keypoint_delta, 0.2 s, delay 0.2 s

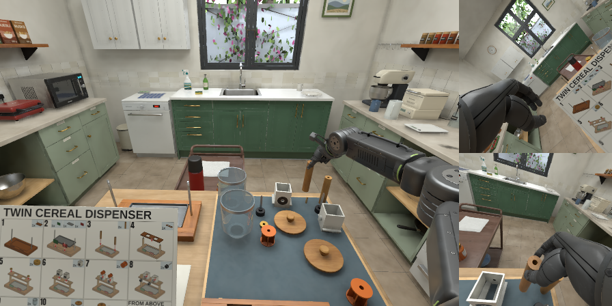R 303 399 678, -37 91 19, 46 0 89, 11, tips 13 21 104, 13 53 105, 5 38 53, -8 35 47, -18 35 43. L -534 215 214, -7 93 37, -7 36 -93, 16, tips 13 -25 105, 20 -53 105, 5 -54 106, -8 -34 55, -18 -33 50. Base. Head -28 27. Camera 598, 0 46 89, 100 0 0

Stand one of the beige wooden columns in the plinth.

R434405488506501508495501488t502520494i504481493m500500500r500500500l500499500 L500500500499502496500499504t500500500i500500500m500500500r500500500l500500500 B500500500
